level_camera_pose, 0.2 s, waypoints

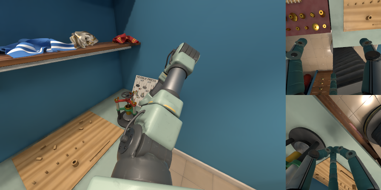R -17 556 477, -18 96 21, -33 14 -93, 0, tips 0 -8 147, 6 3 147, -7 3 147. L -423 310 -19, 0 100 0, 10 0 99, 142, tips 0 82 147, 71 -41 147, -71 -41 147. Base. Head -84 32. Camera 635, 0 53 85, 100 0 0
R496639369482596521467514407000t500500500i500500500m500500500 L394577245500600500510500599142t500500500i500500500m500500500 B500500500 E500500

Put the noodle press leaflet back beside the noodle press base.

R495642374472591532465521409000t500504498i495497497m505497497
